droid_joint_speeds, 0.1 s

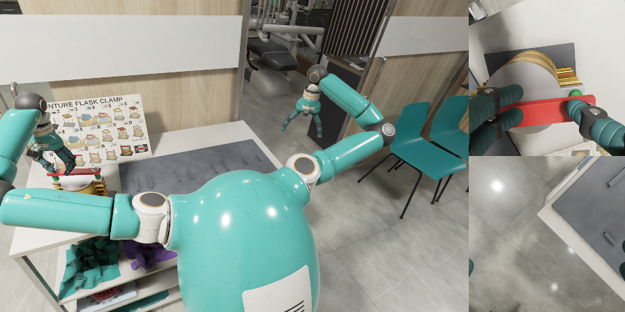R joints 131 118 -71 118 120 -113 -13, 323 -412 262, 0 0 -100, 67 74 0, 126, tips 0 -75 146, 12 74 147, -12 74 147. L joints 105 106 -62 95 -73 104 82, 443 476 205, 0 0 -100, 43 90 0, 37, tips 0 26 145, 12 -29 147, -12 -29 147. Torso joints 389. Base. Camera -376 249 810, 70 -36 -61, -41 -91 8

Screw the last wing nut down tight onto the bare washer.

[0.00, 0.00, -0.01, -0.01, -0.01, 0.00, -0.01, 0.00, 0.000, 0.000, 0.000, 0.000, 0.000, 0.000, 0.000, 0.000, 0.000, -0.02, -0.13, 0.00, -0.31, -0.11, 0.07, -0.23, 0.69, 0.000, 0.000, 0.000, 0.000, 0.000, 0.000, 0.000, 0.000, 0.000, 0.000, 0.000, 0.000, 0.00]
